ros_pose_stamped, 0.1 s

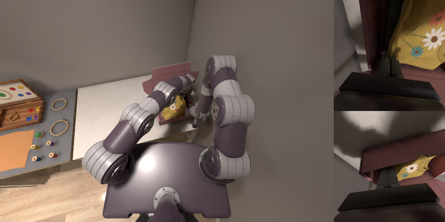R 430 -143 850, 47 20 -86, -25 97 9, 4. L 564 -117 846, 22 4 -98, -24 97 -1, 8. Base. Head 0 62. Camera 8 -1 1647, 47 0 -88, 0 -100 0
right_pose: {position: {x: 0.4302, y: -0.1428, z: 0.8498}, orientation: {x: -0.109, y: 0.959, z: 0.075, w: 0.252}}
right_gripper: {position: 0.0039}
left_pose: {position: {x: 0.5644, y: -0.1165, z: 0.8456}, orientation: {x: -0.119, y: 0.987, z: 0.008, w: 0.111}}
left_gripper: {position: 0.0079}
base: {forward: 0.0000, left: 0.0000, turn_left: 0.000}
head: {pan: -0.002, tilt: 1.081}

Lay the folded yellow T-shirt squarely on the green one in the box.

right_pose: {position: {x: 0.4321, y: -0.1475, z: 0.8508}, orientation: {x: -0.109, y: 0.959, z: 0.075, w: 0.252}}
right_gripper: {position: 0.0259}
left_pose: {position: {x: 0.5656, y: -0.1214, z: 0.8464}, orientation: {x: -0.119, y: 0.987, z: 0.009, w: 0.111}}
left_gripper: {position: 0.0299}
